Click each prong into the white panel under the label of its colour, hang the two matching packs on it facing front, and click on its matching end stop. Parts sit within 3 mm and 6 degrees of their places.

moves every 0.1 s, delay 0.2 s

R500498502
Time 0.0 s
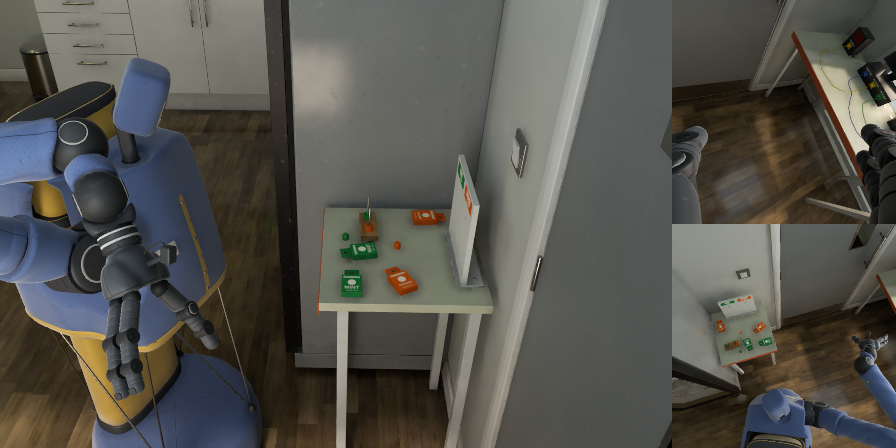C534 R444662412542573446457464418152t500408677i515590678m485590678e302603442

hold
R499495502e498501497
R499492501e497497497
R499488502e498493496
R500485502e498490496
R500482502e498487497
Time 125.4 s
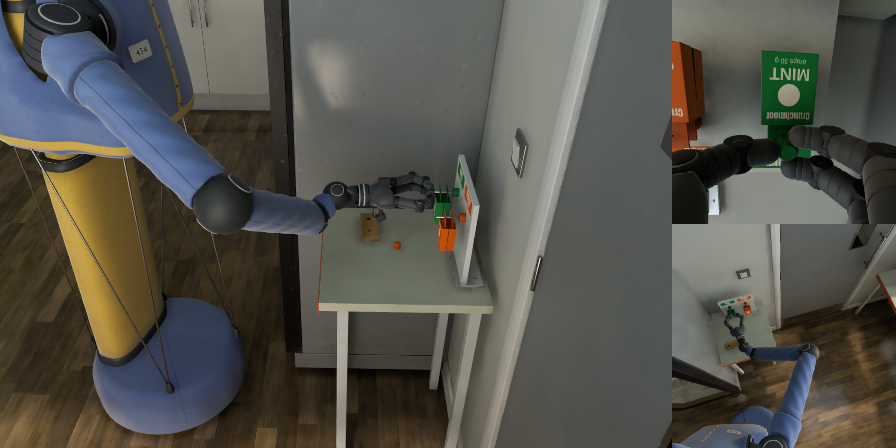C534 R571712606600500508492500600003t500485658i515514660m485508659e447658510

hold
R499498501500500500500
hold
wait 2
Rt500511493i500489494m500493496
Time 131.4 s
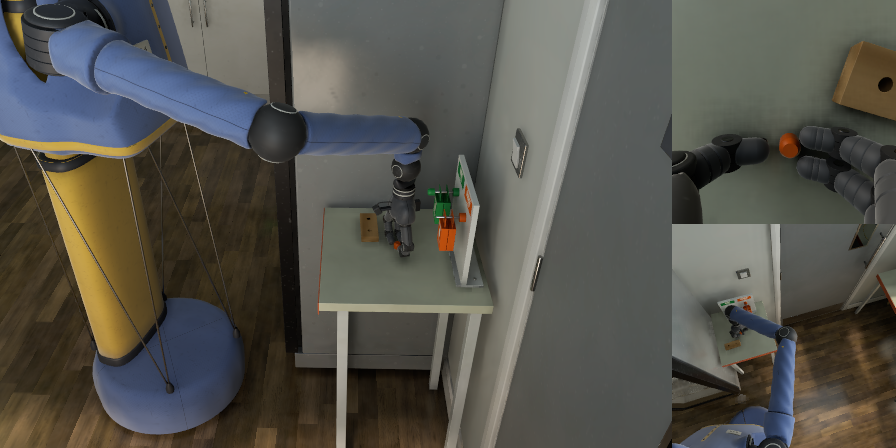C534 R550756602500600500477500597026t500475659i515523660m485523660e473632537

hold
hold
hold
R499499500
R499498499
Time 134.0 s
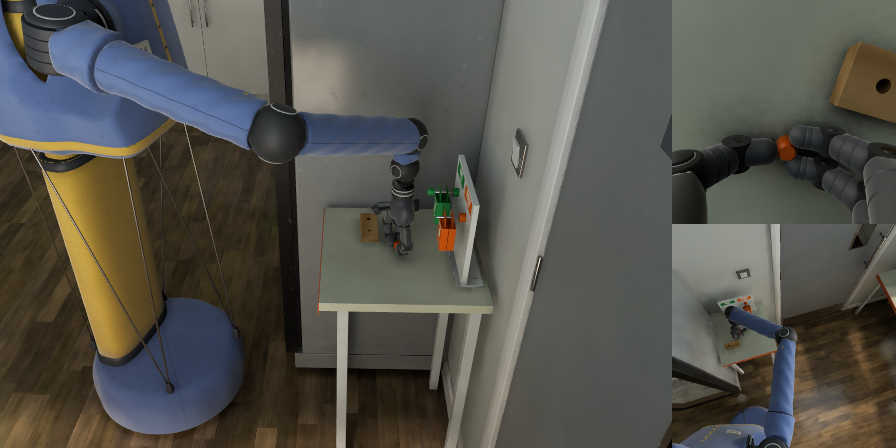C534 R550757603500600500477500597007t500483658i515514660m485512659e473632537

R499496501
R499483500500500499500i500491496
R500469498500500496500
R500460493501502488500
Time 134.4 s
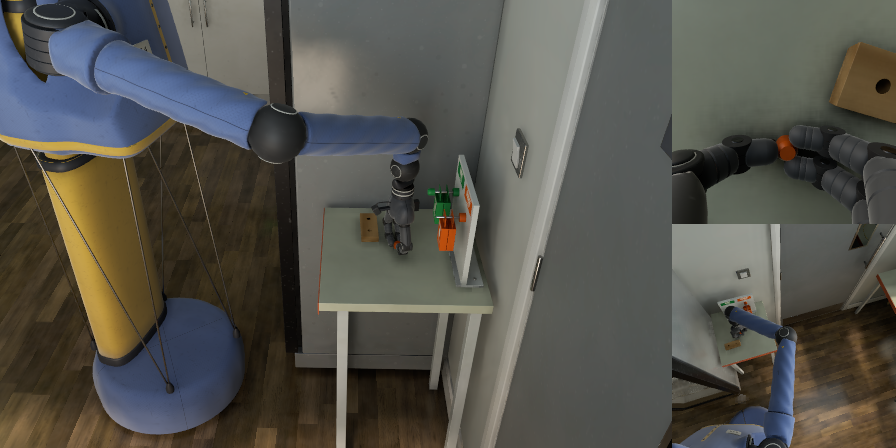C534 R550756603500600500477500597006t500484658i515514660m485511659e473632537

R499459488501503480500t500508496
R498463486502503475500i500490495m500494497
R500467486502504473500t500509495i500489494
R501471486503504473500t500511495i500488494m500493497e463498451
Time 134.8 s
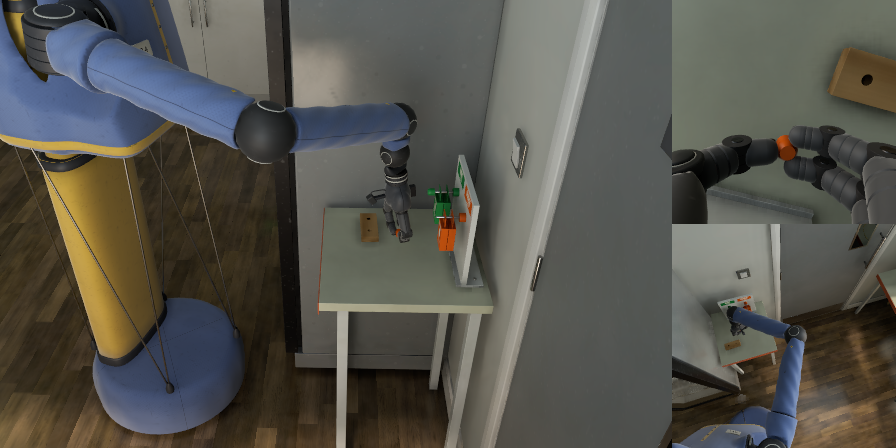C534 R550742600517599501479503598006t500484658i515514660m485511659e467625522

R501474487503503473500
R500476487503502473500m500493497
R499478487503502473500i500487493
R500480488503502476500e456524464
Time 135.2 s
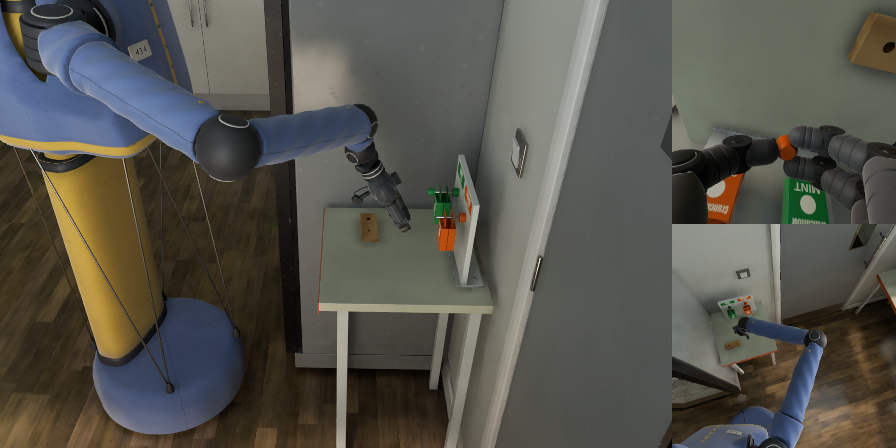C534 R552728594553585502486506599005t500484658i515514661m485511659e452623502

R500485490503501480500e458530471
R501487491503500481500e461531477
R501488491503500482500e465528481
R501487492503500482500e470528487
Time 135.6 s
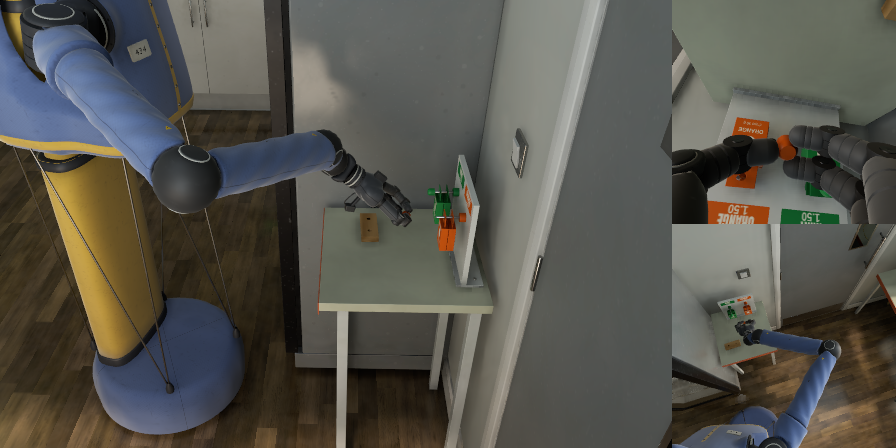C534 R553719588578563503492506599005t500484658i515514661m485510659e435632487

R502487492502500482500e475529492
R502487492502500481500e478533497
R502487490503500479500t500511494i500485491m500495498e478540501
R502486489503500478500e482540505
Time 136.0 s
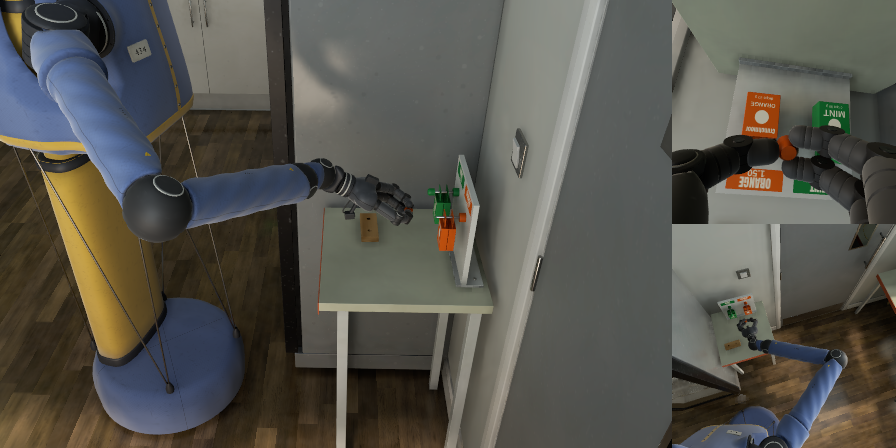C534 R554713584590543504494504600004t500485658i515514661m485509658e423642482

R502485488503500477500e489535508
R503483488502500476500e495530511
R501488492501500481500e498522510
R500495497e499513506
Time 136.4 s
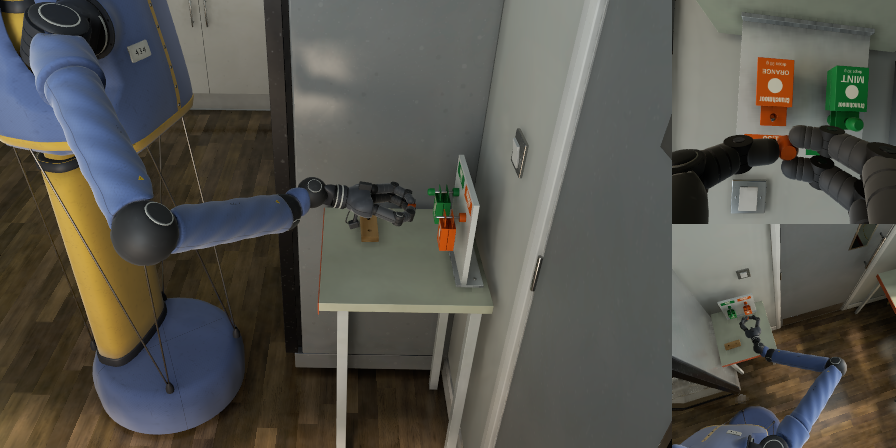C534 R555706579599516506494500600004t500485658i515514661m485509658e416656482

Rm500496499
hold
hold
hold
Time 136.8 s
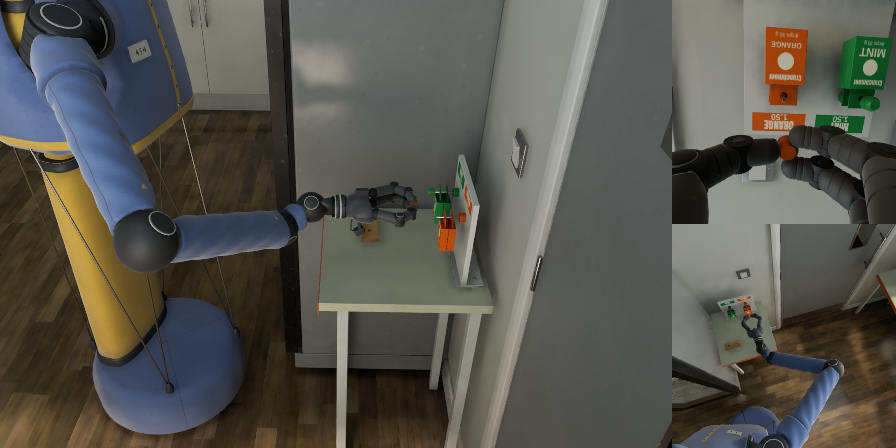C534 R555703576600500506494500600004t500485658i515514661m485508659e416661484

R500499502
R500499503
hold
hold
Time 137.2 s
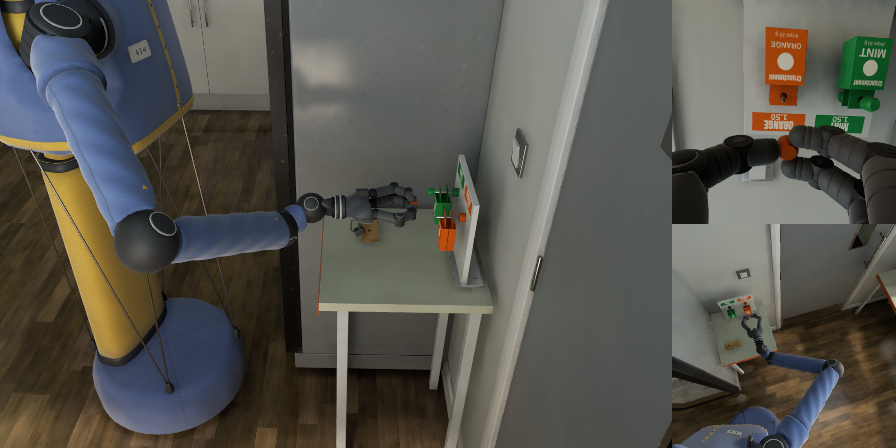C534 R555703576600500506494500600004t500485658i515514661m485508659e416662485

R506510501
R513520501i500484490m500497499
R519521500e511508512
R522515500e512503510
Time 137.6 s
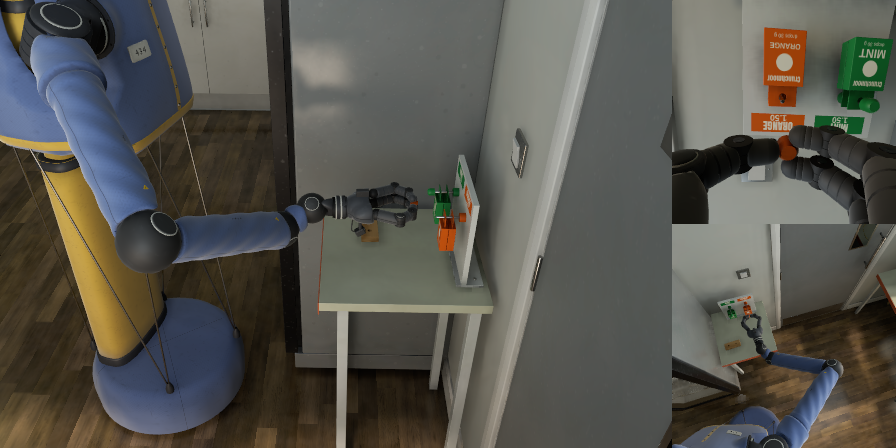C534 R556705577600500506494500600004t500485658i515514661m485508659e416663486

R520508500t500510495i500485490m500498500e511501508
R515502501t500509496i500486491m500499501
R511498500t500508496m500500501
R507497501
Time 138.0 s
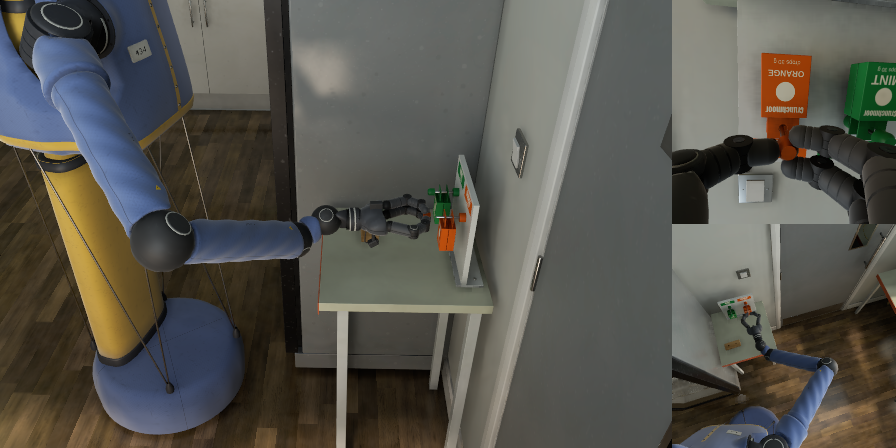C534 R565713577600499506494500600004t500485658i515514661m485508659e421666491

hold
R501498502i500487491
hold
hold
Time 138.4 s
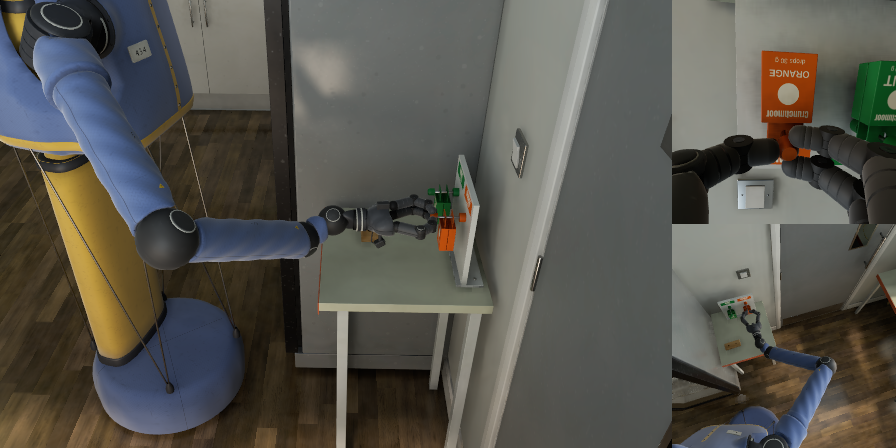C534 R569712576600500506494500600004t500485658i515513661m485509661e423665492

R502498502t500510494i500485490m500496497
R505498502t500516490i500481487m500491495
R507498502t500518489i500480486m500490494
R508498502
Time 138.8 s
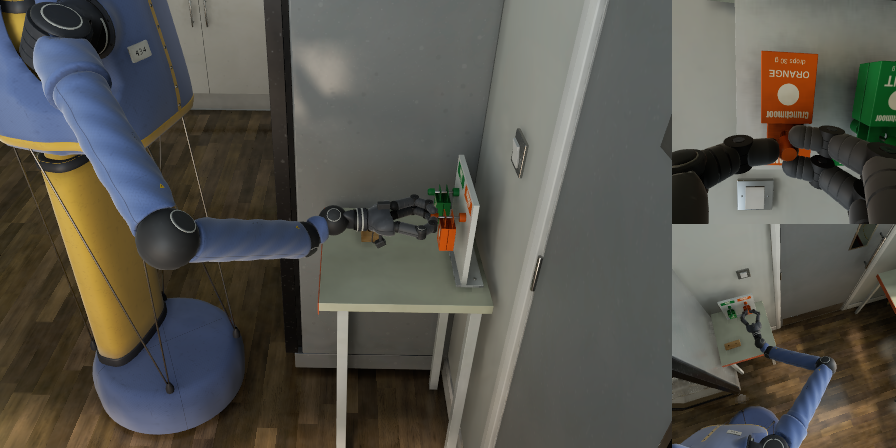C534 R569712576600500506494500600004t500485659i515513660m485509661e423665492

R510498502i500479486m500491496
R512498501t500518488i500483491m500488492
R512498501
hold
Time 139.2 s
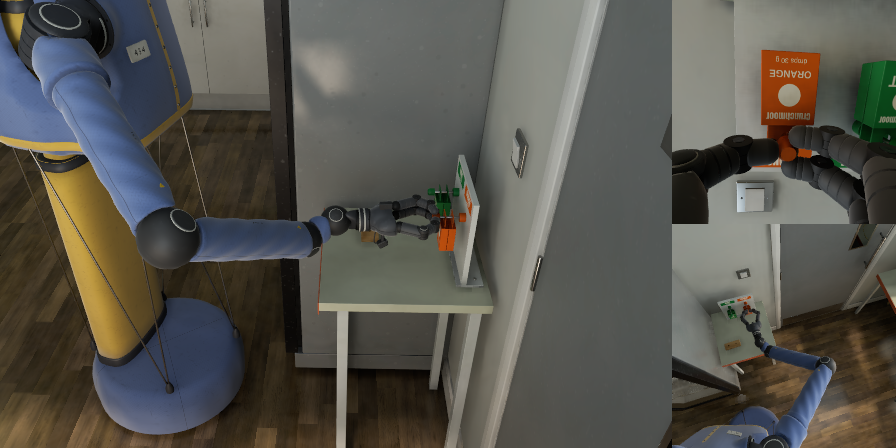C534 R570712576600500506494500600004t500485658i515514660m485508659e424665492

hold
hold
R507498502
R502498502e501498500
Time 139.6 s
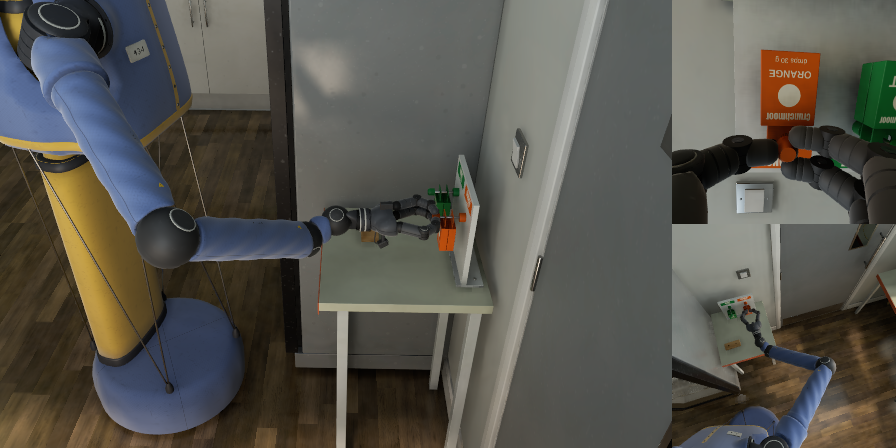C534 R571712576600500506494500600004t500484657i515513659m485508658e424665492

R498498502e500498499
R495498502
R494498503
R495498503
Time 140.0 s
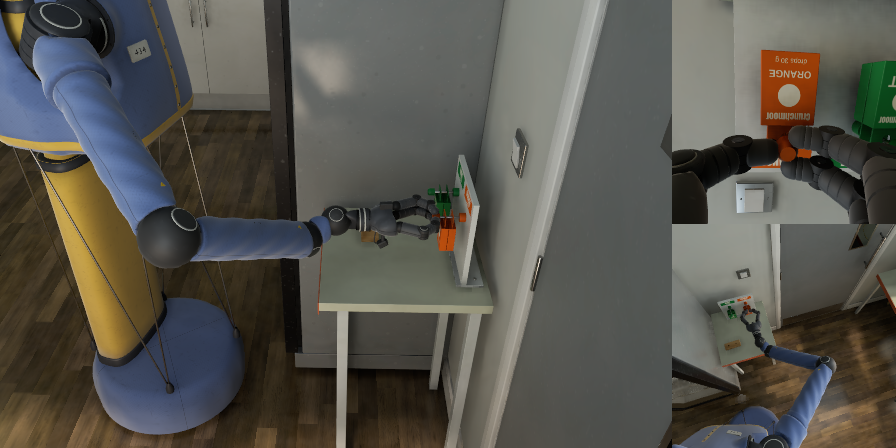C534 R571712576600500506494500600004t500484658i515513660m485508658e424665492

hold
hold
R498498501500500500500
hold
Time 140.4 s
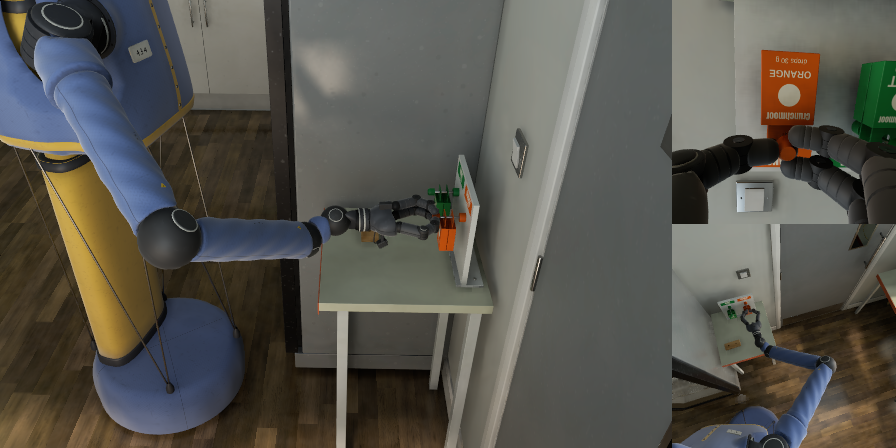C534 R570712576600500506494500600003t500485658i515513661m485508659e424665492

hold
hold
Rt500511493i500489494m500493495
Rt500502499i500498499m500499499
Rt500499500i500501500m500501500
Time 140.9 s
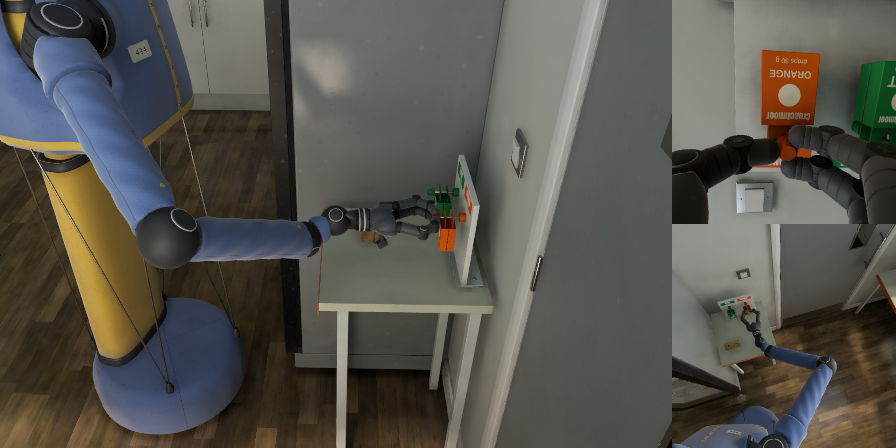C534 R570712576600500507493500600003t500485658i515513661m485508659e423664491

Rt500497500i500503500m500503500
Rt500497499i500504499m500503500
Rt500494499i500506499m500509500
Rt500492500i500509499m500514500
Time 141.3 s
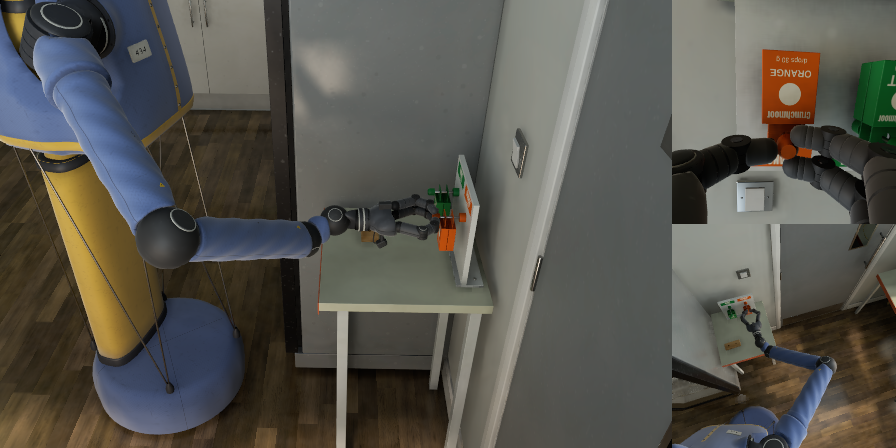C534 R570712576600500506494500600008t500482659i515516661m485510659e423665491

Rt500495500i500508499m500515500
Ri500504500m500508501
R500498502i500500499m500501501
Ri500498500
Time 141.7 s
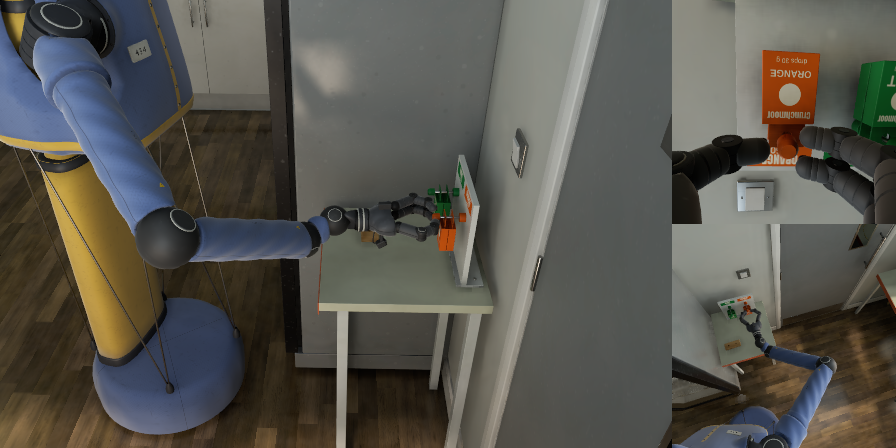C534 R570712576600500506494500600026t500476658i515524660m485524659e423665491

hold
hold
hold
R478498502500501504500t500497500i500503500m500503500
R457497504500502508500t500489501i500512500m500511500e478492480
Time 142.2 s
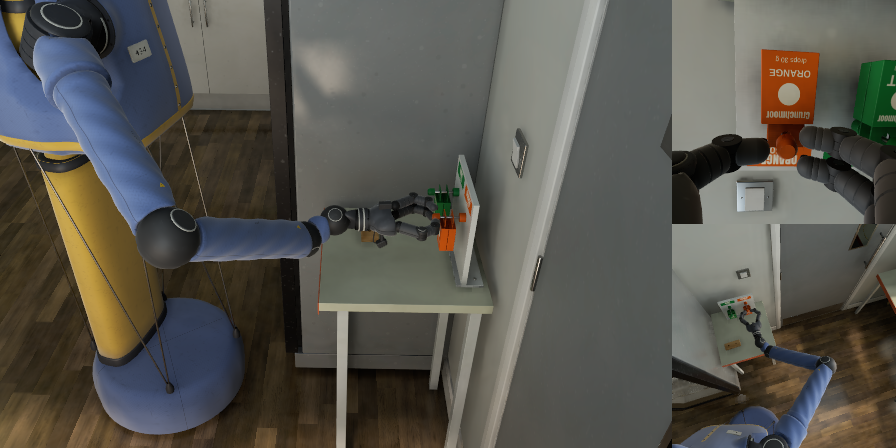C534 R570712576600500506494500600025t500475658i515523660m485523660e423665492

R446494506500502513500t500486507i500520512m500519512e475484475
R448490509500502516500t500480516i500520516m500520516e477479475
R457489511500502518500t500482516e483475478
R469490512500501517500i500509508m500509508e490473482
